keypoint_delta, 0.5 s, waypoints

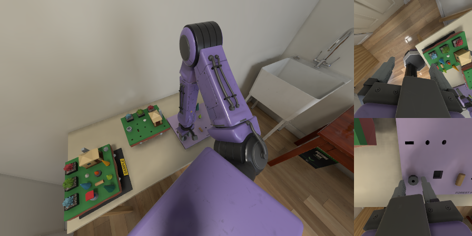R 50 675 360, 0 100 0, 78 0 63, 44. L -523 377 -106, 0 100 0, 26 0 97, 94. Base. Head -45 53. Camera 718, 0 80 60, 100 0 0

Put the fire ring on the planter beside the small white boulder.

R500515500499499500500499500 L500500501 B500500500
